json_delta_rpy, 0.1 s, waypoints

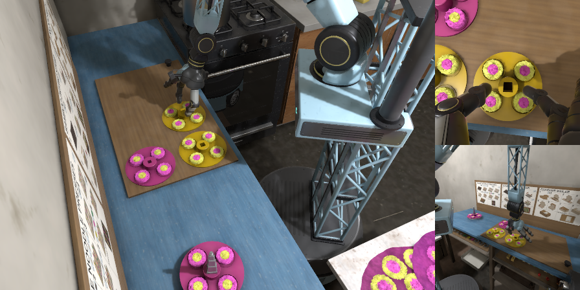R 583 -46 72, 28 21 -94, 59 -80 0, 60, tips 0 -43 176, 30 125 157, 0 40 178, -30 124 157. Base. Camera 294 915 947, 11 -66 -75, -99 -15 -1

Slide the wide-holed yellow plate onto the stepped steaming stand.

{"arm": {"position": {"x": 0.2, "y": -1.0, "z": -2.1}, "rotation": {"roll": -0.2, "pitch": 0.3, "yaw": -0.7}, "grip": 0.40, "thumb": {"thumb_x": 0.0, "thumb_y": 0.2, "thumb_z": 0.0}, "index": {"index_x": 0.0, "index_y": -0.5, "index_z": 0.6}, "middle": {"middle_x": 0.0, "middle_y": -0.4, "middle_z": 0.0}, "ring": {"ring_x": 0.0, "ring_y": -1.4, "ring_z": 0.5}}, "base": {"forward": 0.5, "left": 0.0, "turn_left": 0.0}}
